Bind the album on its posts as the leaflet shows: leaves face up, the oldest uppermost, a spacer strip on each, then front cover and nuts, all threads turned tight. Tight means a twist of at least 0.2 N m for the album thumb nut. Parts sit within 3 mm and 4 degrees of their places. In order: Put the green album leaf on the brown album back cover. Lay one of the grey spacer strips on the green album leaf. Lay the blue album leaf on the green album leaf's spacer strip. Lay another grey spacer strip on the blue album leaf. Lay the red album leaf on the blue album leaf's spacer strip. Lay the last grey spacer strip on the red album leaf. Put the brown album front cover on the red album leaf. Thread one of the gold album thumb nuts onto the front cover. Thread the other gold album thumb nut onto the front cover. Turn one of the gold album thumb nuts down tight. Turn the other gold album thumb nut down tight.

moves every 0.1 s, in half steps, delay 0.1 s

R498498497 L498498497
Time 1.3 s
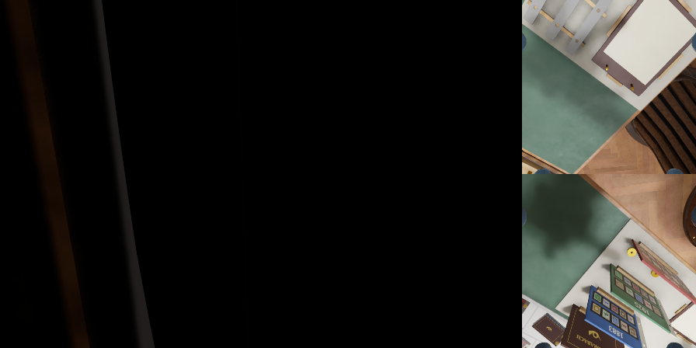C520 R609543480500600500408500461195t500390679i609500679m500609679r391500679e643479381 L477556435500600500592500539195t500610679i610500679m500390679r390500679e513492337

R492498493500502500500t500506500i494500500m500494500r506500500 L496496495500506500500
R480496490500504500500t500512500i489500500m500489500r511500500 L496490491500514500500
R463496483500508500500t500511500i489500500m500489500r511500500 L491482484500526500500
R443498473500512500500t500509500i489500500m500489500r511500500 L486474481500538500500
R428498466500516500500t500506500i489500500m500489500r511500500 L481468477500546500500
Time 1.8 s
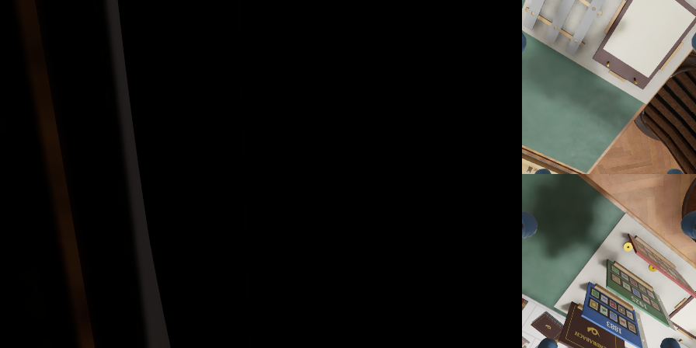C520 R602543477500600500406500466174t500403679i597500679m500597679r403500679e640482380 L475553433499600500598501521195t500610679i610500679m500390679r390500679e510494335

R421498467502518499500t500505500i489500500m500489500r511500500 L481466474500552500500
R419498465500518500500t500505500i489500500m500489500r511500500 L481466474499554498500
R421498467500518500500t500507500i489500500m500489500r511500500 L481466474499554498500
R423498467500516500500t500508500i489500500m500489500r511500500 L479466475499552498500
R421500467498516501500t500508500i489500500m500489500r511500500e472516509 L479466475500552500500
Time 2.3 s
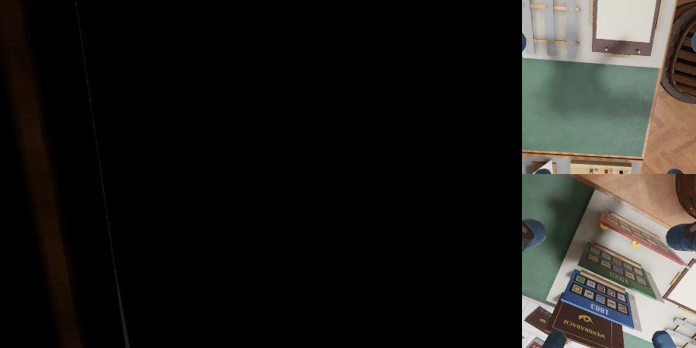C520 R578543467500600501401500485144t500414679i578500679m500578679r422500679e630491378 L470542426500600501594500465195t500610679i610500679m500390679r390500679e502501331

R421498467498518501500t500508500i489500500m500489500r511500500e490498520 L481464474500554500500
R422498465500518500500t500509500i489500500m500489500r511500500e503484530 L481464474499554498500e495500504
R422498465500516500500t500509500i488500500m500488500r512500500e506478535 L479464475499552498500e531482512
R422498465498516501500t500509500i488500500m500488500r512500500e496482535 L482464476500552500500e555468517
R422498465498518501500t500509500i488500500m500488500r512500500e488488534 L484466475498552501500e559464519
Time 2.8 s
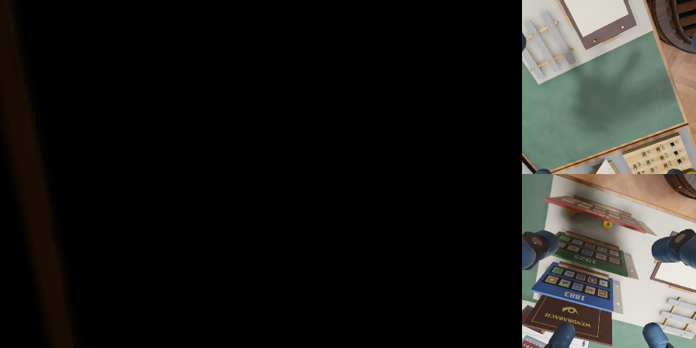C520 R559543460501600500400501500117t500427679i563500679m500563679r437500679e629488384 L465533421501600501568501426195t500610679i610500679m500390679r390500679e504500330

R422498465498518501500t500511500i487500500m500487500r513500500e482492536 L483466473498552501500e553464521
R419498465500516500500t500512500i487500500m500487500r513500500e471502529 L480466473498552501500e548464522
R419498465501516502500t500512500i487500500m500487500r513500500e471500531 L481466474498552501500e544464522
R419498465501518502500t500513500i487500500m500487500r513500500e471496534 L481464474498554501500e541464525
R421496467500518500500t500513500i487500500m500487500r513500500e471490541 L481464474498554501500e538464524
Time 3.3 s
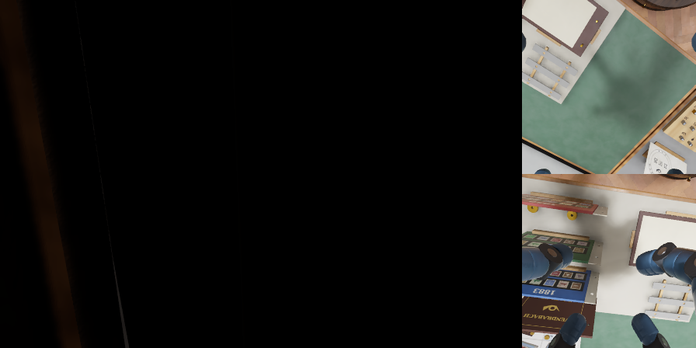C520 R537543451501600501402501518081t500444679i545500679m500545679r455500679e622487393 L460524414501600501522501402195t500610679i610500679m500390679r390500679e516491334

R421498467498516501500t500513499i487500499m500487499r513500499e461494538 L482466476498550501500e532464523
R422498465500516503500t500513499i492500499m500492499r508500499e453510524 L482468476497548502500e528466521
R424498464501518502500t500513500i494500500m500494500r506500500e453506524 L485474479500540503500e524472519
R426498467500516500500t500512500i496500500m500496500r504500500e457494536 L490480483498528501500e515480514
R441498474500512500500t500502500i498500500m500498500r502500500e463496527 L494488489498514501500e508488511
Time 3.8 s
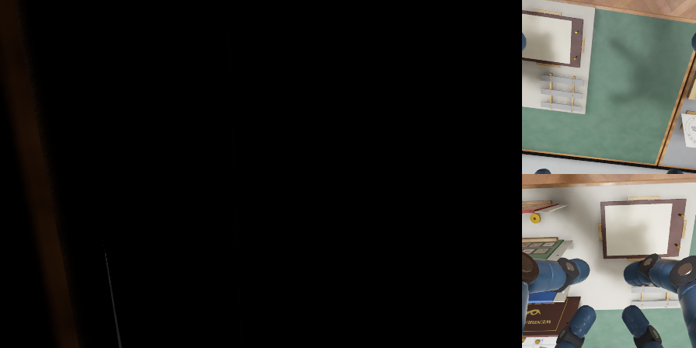C520 R516543443501600500406501533048t500465679i532500679m500532679r468500679e610487403 L456517409501600501481501402195t500610679i610500679m500390679r390500679e522484338

R459498481500508503500t500508496i485500494m500485494r515500494e471506511
R476498488500506503500t500503500i499500500m500499500r501500500
Rt500506498i493500497m500493497r507500497 L500498497500500500500
Rt500511496i486500493m500486493r514500493
Rt500500502i504500502m500504502r496500502
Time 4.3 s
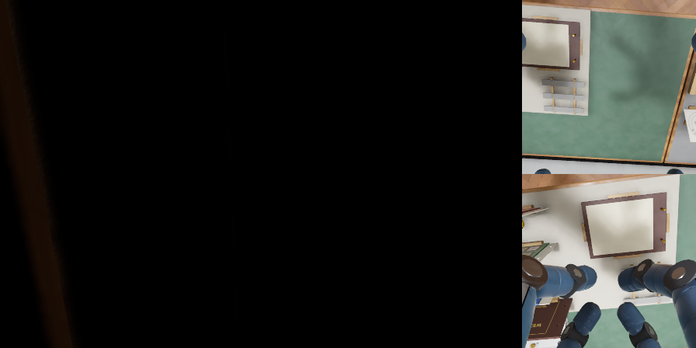C520 R510543441500600500407500538029t500473676i522500675m500522675r478500675e606488404 L456516409500600500479500402195t500610679i610500679m500390679r390500679e523484339

Rt500500501i499500500m500499500r501500500
Rt500494504i512500506m500512506r488500506
hold
R496498495t500498501 L498498494
L498498494
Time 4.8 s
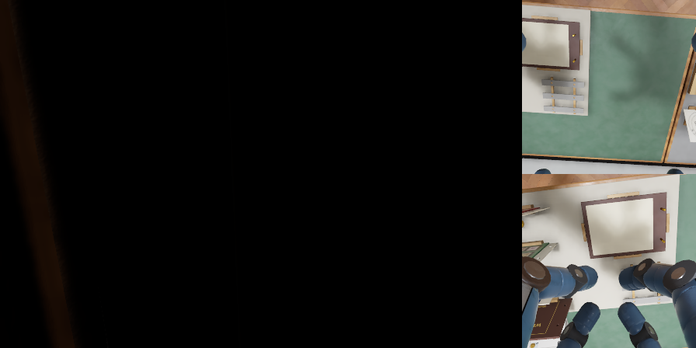C520 R510543440500600500407500538039t500470679i529500679m500529679r471500679e606488404 L456516409500600500479500402195t500610679i610500679m500390679r390500679e523484339

R499496496i501500500m500501500r499500500
hold
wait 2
Lt500505497i505500497m500495497r495500497
Lt500515491i515500492m500485492r485500492
Lt500522484i524500486m500476486r476500486
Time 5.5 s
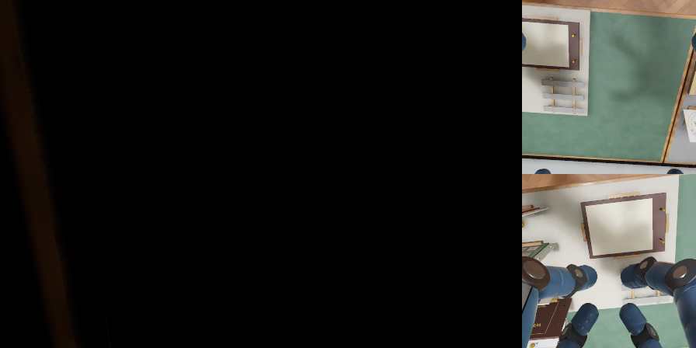C520 R510543440500600500407500538039t500470679i529500679m500529679r471500679e606488404 L456516409500600500479500402195t500612677i612500678m500388678r388500678e523484339

Lt500521484i524500485m500476485r476500485
hold
Lt500506494
hold
hold
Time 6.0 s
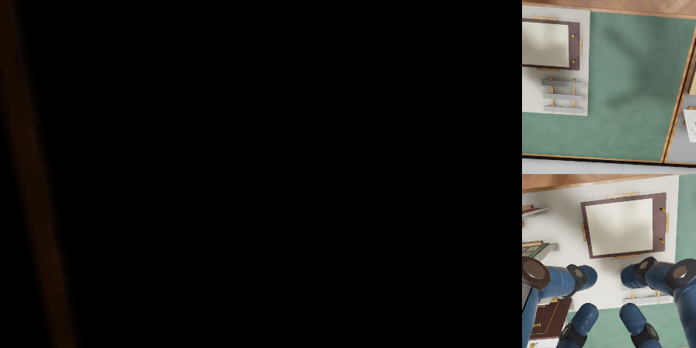C520 R510543440500600500407500538039t500470679i529500679m500529679r471500679e606488404 L456516409500600500479500402195t500636659i638500662m500362662r362500662e523484339

hold
B500495501
B501487503
B501479505
B502472506
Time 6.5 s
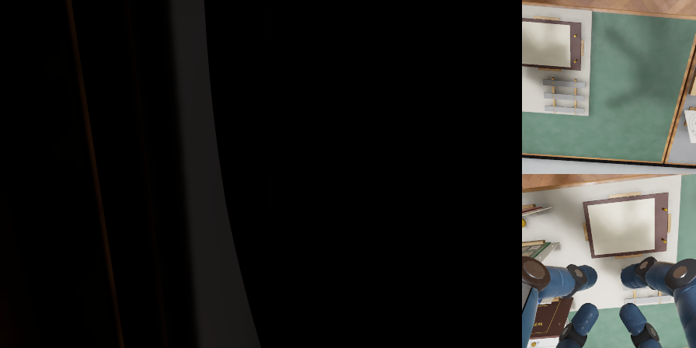C520 R514543443500600500407500537039t500470679i529500679m500529679r471500679e610488407 L460516411501600500480501402195t500636659i638500662m500362662r362500662e527484341

B502464507
B503458508
B503453509
B503450510
B503447511
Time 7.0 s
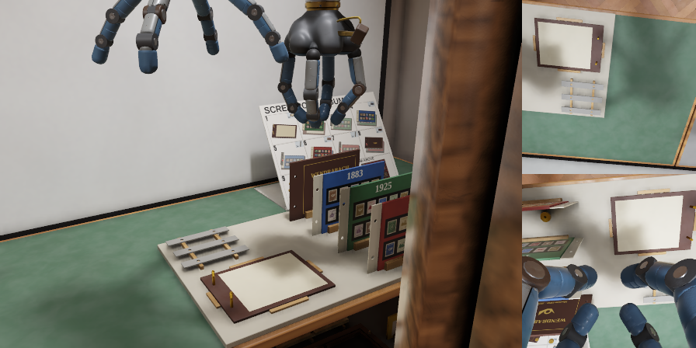C520 R531543454500600500406500534039t500470679i529500679m500529679r471500679e627488420 L479516420500600500484500401195t500636659i638500662m500362662r362500662e546484352

B503446512
B503446511
B503448511
B504450510
B503454509
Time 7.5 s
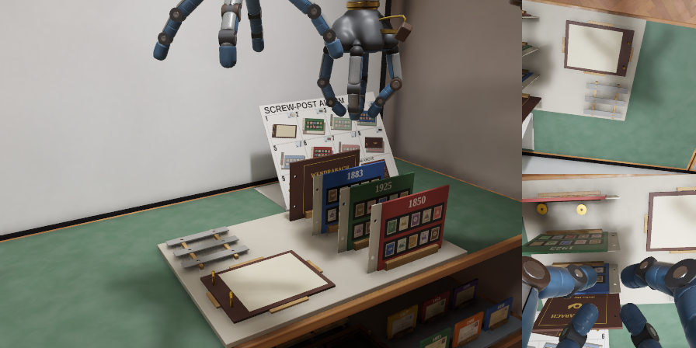C520 R549543466500600500405500530039t500470679i529500679m500529679r471500679e647488438 L497516430500600500487500401195t500636659i638500662m500362662r362500662e570484366

B502459508
B502466508
B502473506
B501480504
B501488502
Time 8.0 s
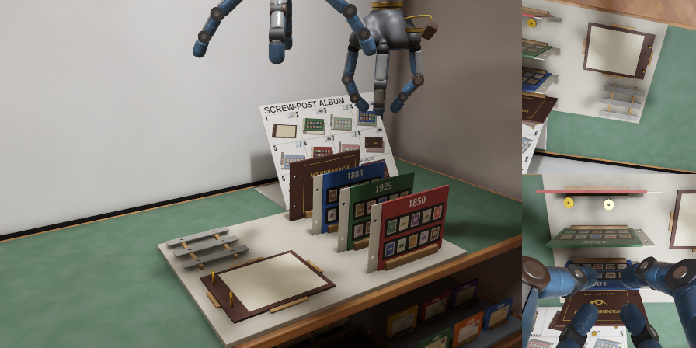C520 R560543475500600500404500528039t500470679i529500679m500529679r471500679e659488449 L509516438500600500490500401195t500636659i638500662m500362662r362500662e583484375

hold
hold
hold
hold
hold
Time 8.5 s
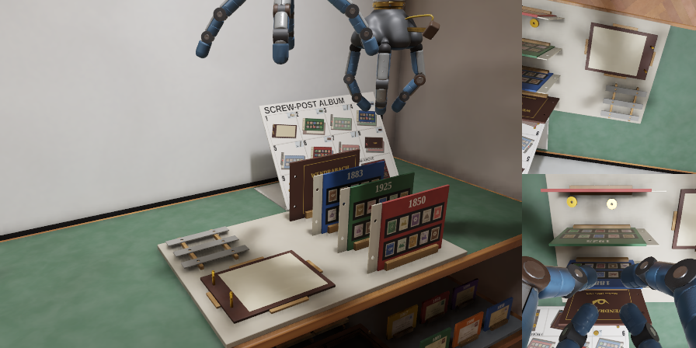C520 R560543475500600500404500527039t500470679i529500679m500529679r471500679e660488449 L509516438500600500490500400195t500636659i638500662m500362662r362500662e584484376

hold
R500504497 L500504497
R498518497e497518502 L496518495e498518504
R496532495e497536502 L496534495e496536505
R498544497e498544501 L498546497e497544502
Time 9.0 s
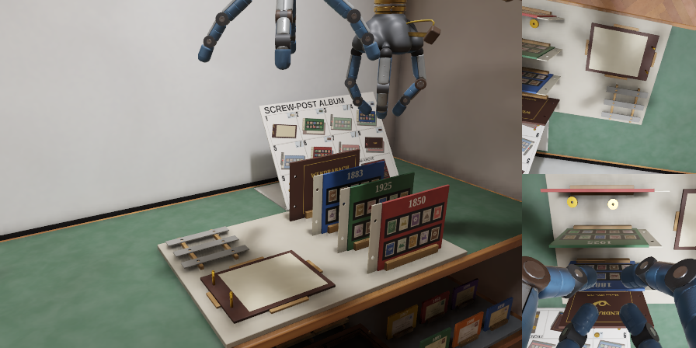C520 R560548475500600500404500527039t500470679i529500679m500529679r471500679e660492449 L510522438500600500490500400195t500636659i638500662m500362662r362500662e584488376

R499550498e499542498 L499550498e499542498
R500546497e499540498 L499544496e498540501
R499538496e498540501 L499538496e500538503
R499536496e498540501 L499538496e498538504
R500536497e498540501 L499538496e498538504
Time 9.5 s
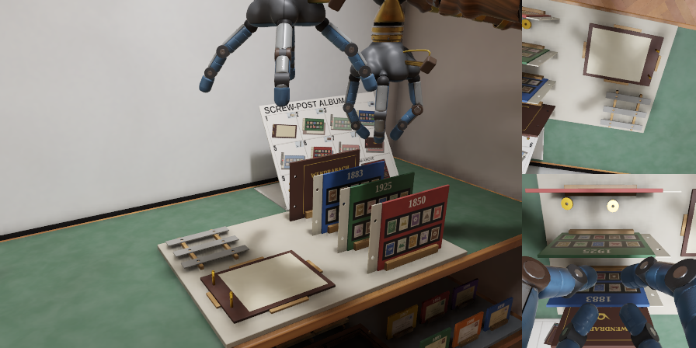C520 R560560475500600500404500527039t500470679i529500679m500529679r471500679e660504449 L510533438500600500490500400195t500636659i638500662m500362662r362500662e584500375

R499536498e500538503 L500536497e498538504
R499528498e498536507 L499528498e499534508
R500514497e498524507 L498514497e498522511
hold
R499498496
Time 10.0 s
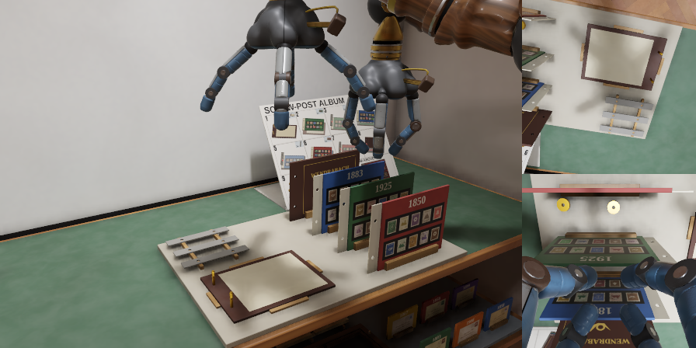C520 R560566475500600500404500528039t500470679i529500679m500529679r471500679e660511449 L510539438500600500490500401195t500636659i638500662m500362662r362500662e584507376

hold
hold
R502510499
R506524501
R510542503 L500500497
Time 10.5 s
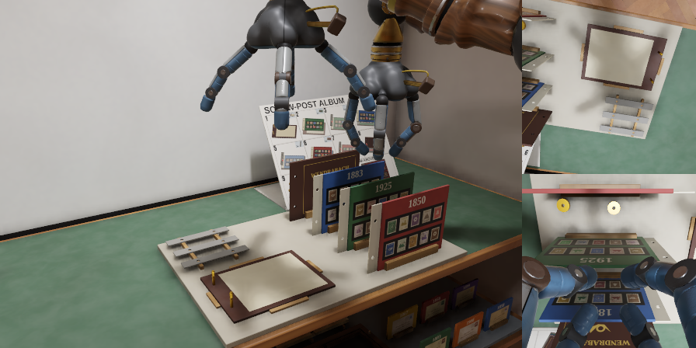C520 R561568475500600500404500527039t500470679i529500679m500529679r471500679e660512449 L510539438500600500490500400195t500636659i638500662m500362662r362500662e584507376

R511556504 L500500497
R510564503
R506564501
R504556499
R502544499503500500500t500503500i497500500m500497500r503500500
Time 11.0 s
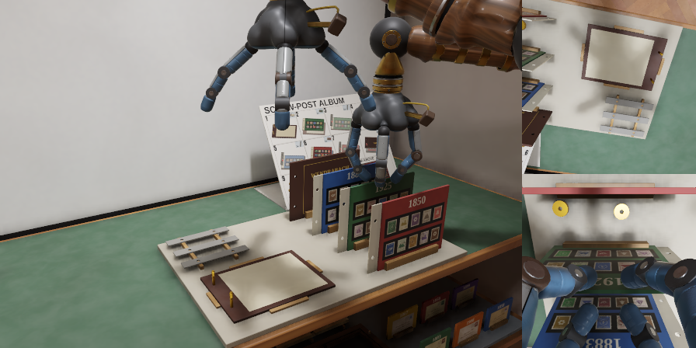C520 R563585477500600499404500527039t500470679i529500679m500529679r471500679e662515444 L510539438500600500490500400195t500636659i638500662m500362662r362500662e584507376

R499528496t500505500i495500500m500495500r505500500
R499516496t500505500i495500500m500495500r505500500
Rt500505500i494500500m500494500r506500500
Rt500505500i494500500m500494500r506500500
Rt500505500i494500500m500494500r506500500
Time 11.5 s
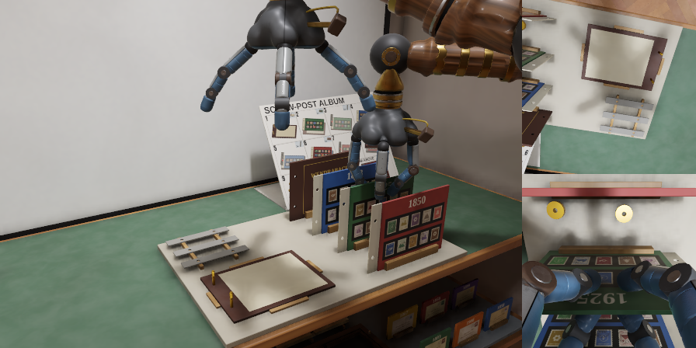C520 R563590476500600500404500527024t500478679i522500679m500522679r478500679e662516442 L510539438500600500490500400195t500636659i638500662m500362662r362500662e584507376

Rt500505500i494500500m500494500r506500500
Rt500505500i494500500m500494500r506500500
Rt500505500i494500499m500494499r506500499
Rt500505500i493500499m500493499r506500499
Ri498500499m500498499r502500499
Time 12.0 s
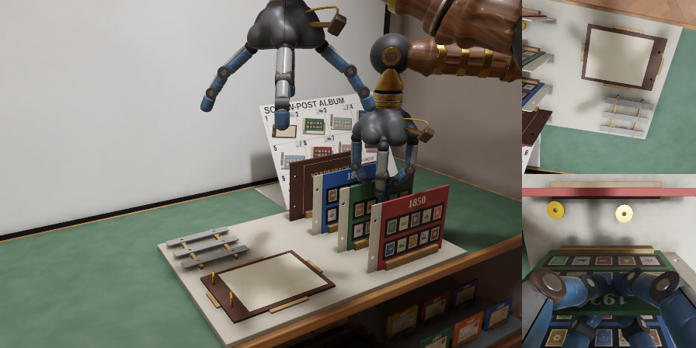C520 R563590476500600500404500527012t500484679i516500680m500516680r484500680e662516442 L510539438500600500490500400195t500636659i638500662m500362662r362500662e584507376

Rt500511494i483500490m500483490r517500490
Rt500522485i468500476m500467476r533500476
R499498498t500529477i458501465m501457464r543499464 Lt500498502i497500501m500503501r503500501
R499490498t500527479i461502468m502460466r541498466 L506502501t500497502i495500503m500505503r505500503e508490504
R500480497r540498467 L512504503t500498502i498500501m500502501r502500501e518482507
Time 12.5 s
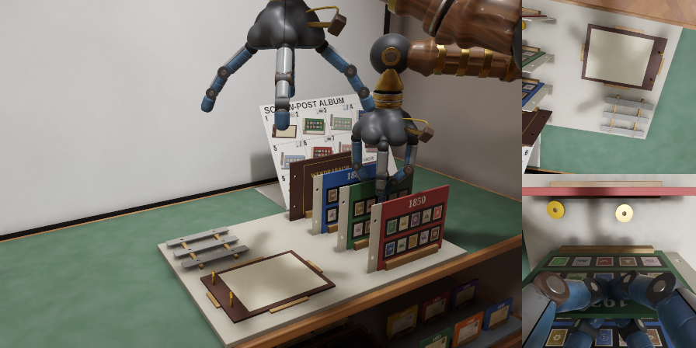C520 R563589477500600500404500528004t500488677i511499677m499512677r488501677e662516442 L510539438500600500490500400195t500635660i635500663m500365663r365500663e585506376

R500460497i463502469m502461467 L514504505t500497502i495500503m500505503r505500503e522480506
R500442497i463503470 L512504503t500500501i501500500m500499500r499500500e519480506
R498422497 Li501500499m500499499r499500499e511486504
R498408497
R499398498e502458553
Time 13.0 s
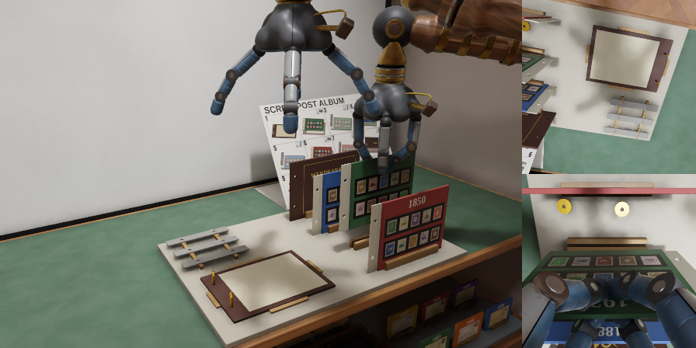C520 R563572476499600501404499527004t500488677i511499677m499512677r488502677e662513446 L513540440500600500490500400195t500634661i634500663m500366663r366500663e589502376

R499398498r539496468e511424582 L500498497
R498404497496502498500e510410587
R495416496491504502500e504414576
R488442491484508502500e500436554
R482468486478514504500i463504470m503461467r539496467e492460533
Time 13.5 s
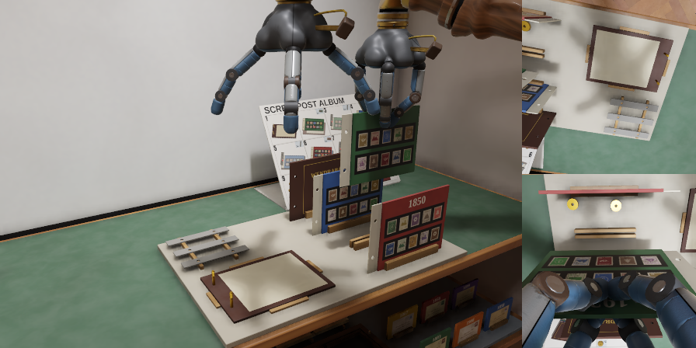C520 R562549476499600496405500531004t500488677i511499677m499512677r488501677e665493465 L513540440500600500490500400195t500634661i634500664m500366664r366500664e589503376

R477488485472518506500e488490511
R475500486469520505500
R475504483468520507500
R475504483469520508500t499526480i463505470r539495467
R475504483470520507500
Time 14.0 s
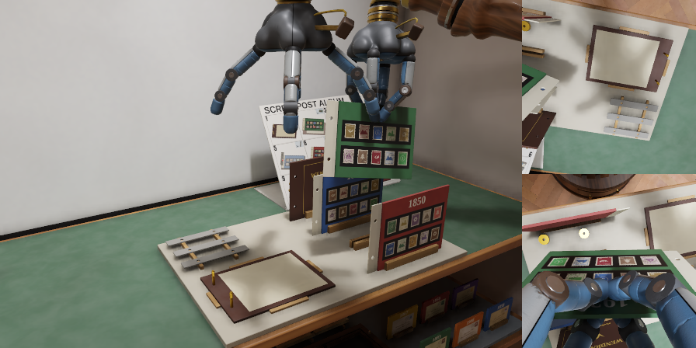C520 R554548471489594467413507548004t500488677i511499677m499512677r488501677e661496464 L513540440500600500490500400195t500634661i634500664m500366664r366500664e589503376

R477504482469520505500
R477504482469520505500
R475504483470520507500
R475504483470520507500t499526480i464506470m504461467r539494467
R477504482470520507500
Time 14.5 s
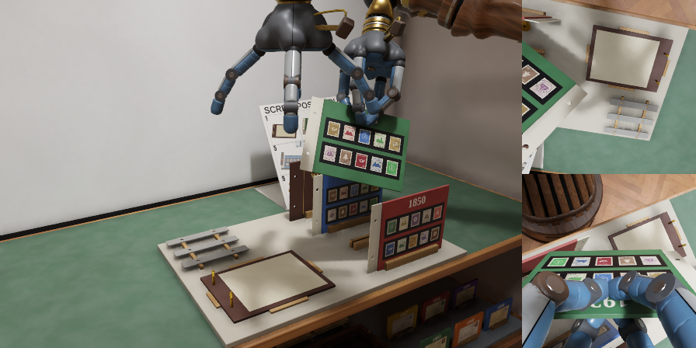C520 R548549467477581446421517559004t500488677i511499677m499512677r488501677e657504458 L513540440500600500490500400195t500634661i634500664m500366664r366500664e589503376

R476506481471520504500
R477506482471520504500e487522479
R477504482470520507500
R477504482470520507500t499526480i464507470
R476506481470520507500
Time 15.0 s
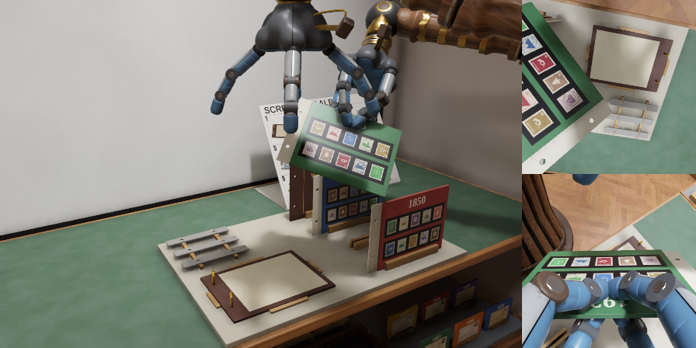C520 R541550462462562431432531566004t500488677i511499677m499512677r488501677e654512451 L513540440500600500490500400195t500634661i634500664m499366664r366500664e589503376

R476506481470520507500
R476504481470520507500 L499500496500502500500
R477504479469520505500 Lm502499500
R477506479469520505500t499526480i464508470r539493467
R476506481469520505500
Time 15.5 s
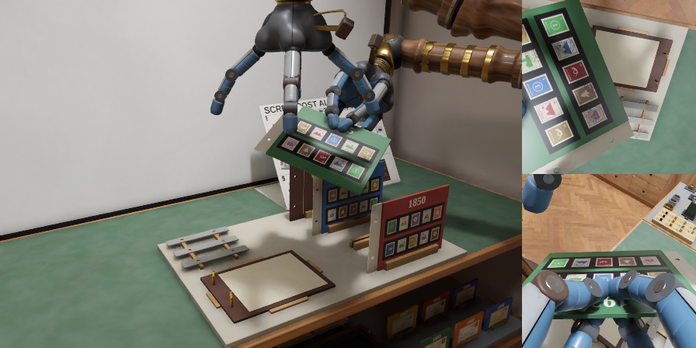C520 R534551457445538426442547567004t500488677i511499677m499512677r488501677e650521439 L513540439500600500490500401195t500634661i634500664m500365663r366500664e589503376

R476506481470520507500
R476506478472520506500
R476504478472520506500t499526480i464509471m504461468r539492467
R477504479469520505500t499526480
R477506479470518507500t499526480
